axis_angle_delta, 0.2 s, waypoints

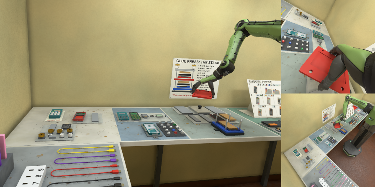R 404 -410 191, 5 -2 -100, 93 -36 6, 96, tips 14 -15 121, 22 112 121, 4 111 123, -13 111 119. Base. Camera 825 894 478, -2 -97 -23, -100 0 7

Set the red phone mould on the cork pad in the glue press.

position: -1.2 0.9 -0.1; rotation: -0.12 -0.34 0.93 0.3; thumb: -0.2 2.5 0.4; index: 0.0 -2.0 0.6; middle: 0.1 -0.9 0.1; ring: 0.0 -0.7 0.2
base: 0.0 0.0 0.0
